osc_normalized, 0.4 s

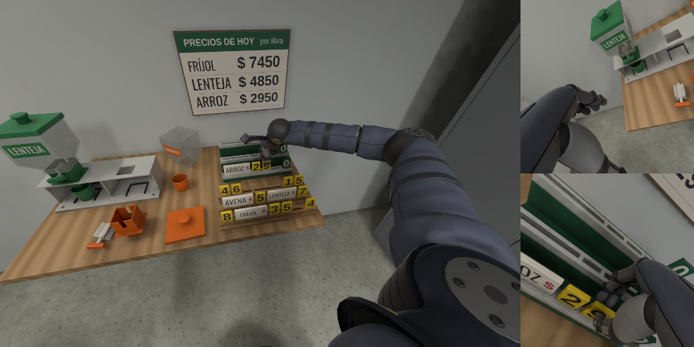R 638 -378 876, 3 -2 -100, 94 -34 3, 17, tips 15 31 124, 24 63 126, 7 63 126, -10 40 62, -22 39 57. L 498 354 1146, 0 0 -100, -100 0 0, 96, tips 15 12 123, 21 -106 124, 4 -106 125, -13 -107 122, -28 -104 102. Base. Head -31 41. Camera 123 -43 1342, 65 -39 -65, -51 -86 0

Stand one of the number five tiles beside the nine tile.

[-0.177, -0.095, 0.236, 0.000, 0.000, 0.000, 0.65, 0.000, 0.000, 0.000, 0.000, 0.000, 0.000, 0.000, -0.007, 0.000, 0.000, 0.000, 0.011, 0.005, -0.001, 0.009, 0.000, 0.000, 0.000, 0.000, 0.000, 0.000, -1.00, 0.000, 0.000, 0.000, 0.000, 0.000, 0.000, 0.000, 0.000, 0.000, 0.000, 0.000, 0.000, 0.000, 0.000, 0.000, 0.000, 0.000, 0.000, 0.000, 0.000]
